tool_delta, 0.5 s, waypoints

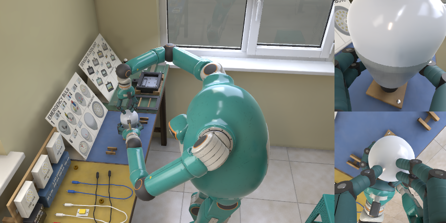R -228 1060 1362, -1 100 1, 86 0 52, 20, tips 0 -21 146, 12 17 144, -12 16 144. L -229 1160 1362, -20 26 94, 98 0 21, 70, tips 0 47 146, 12 -41 146, -12 -38 146. Base. Camera 1244, -2 62 79, 100 2 0

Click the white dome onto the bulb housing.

R501501502501500499567t500474500i500548501m500549501 L501499500500499499485t500482499i500517498m500512499 B500500500
